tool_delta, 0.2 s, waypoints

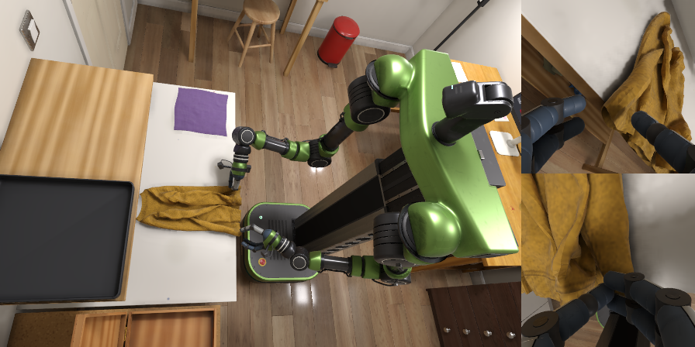R 188 1192 470, -2 95 -31, -3 31 95, 0, tips 0 -3 144, 12 5 146, -12 5 146. L 248 1216 267, -80 56 21, -32 -70 63, 42, tips 0 30 146, 12 -29 146, -12 -29 147. Base. Camera 2041, 23 89 40, 97 -25 0

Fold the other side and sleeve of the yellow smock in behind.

R500501502500500500500t500501500i500499499m500499499 L501499507500500500501t500500500i500500500m500500500 B500500500
